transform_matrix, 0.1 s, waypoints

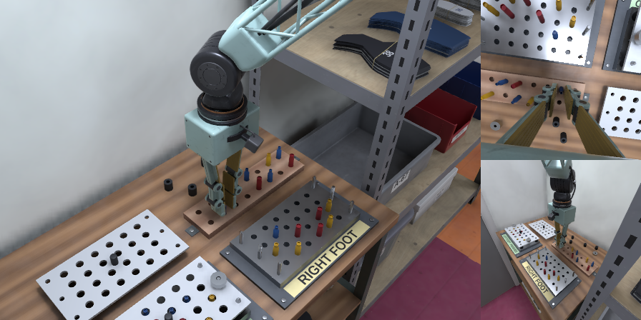R 773 578 907, 0 0 -100, -20 98 0, 20. Base. Camera 153 950 1688, 61 -41 -68, -54 -84 1
matrix: -0.980 -0.201 0.000 0.773 -0.201 0.980 -0.002 0.578 0.000 -0.002 -1.000 0.907; gripper: 0.020
base: 0.000 0.000 0.000

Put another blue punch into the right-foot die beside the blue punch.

matrix: -0.981 -0.196 -0.003 0.772 -0.196 0.981 0.000 0.579 0.002 0.001 -1.000 0.906; gripper: 0.010
